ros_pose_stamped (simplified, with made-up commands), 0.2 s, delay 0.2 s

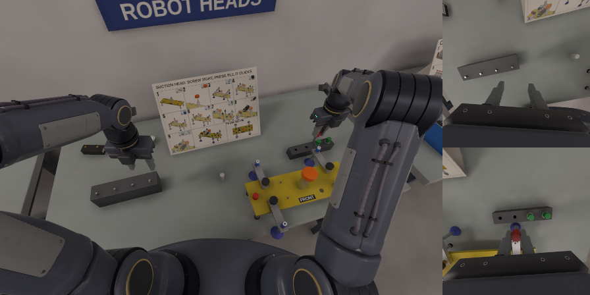R 555 -355 1008, 1 0 -100, 30 -95 0, 18. L 358 251 1066, 0 0 -100, 0 -100 0, 51. Base. Head 1 54. Camera 47 2 1596, 59 2 -81, 3 -100 0
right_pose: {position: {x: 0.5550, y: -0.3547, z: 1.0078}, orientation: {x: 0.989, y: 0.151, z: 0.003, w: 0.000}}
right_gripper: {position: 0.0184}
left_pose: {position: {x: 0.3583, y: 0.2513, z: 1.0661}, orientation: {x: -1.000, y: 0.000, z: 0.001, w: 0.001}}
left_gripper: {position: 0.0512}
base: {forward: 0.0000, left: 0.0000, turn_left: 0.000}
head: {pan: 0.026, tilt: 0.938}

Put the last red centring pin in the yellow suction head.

right_pose: {position: {x: 0.4762, y: -0.4026, z: 1.0561}, orientation: {x: 0.989, y: 0.151, z: 0.001, w: 0.000}}
right_gripper: {position: 0.0004}
left_pose: {position: {x: 0.3582, y: 0.2511, z: 1.0662}, orientation: {x: -1.000, y: 0.000, z: 0.001, w: 0.001}}
base: {forward: 0.0000, left: 0.0002, turn_left: 0.000}
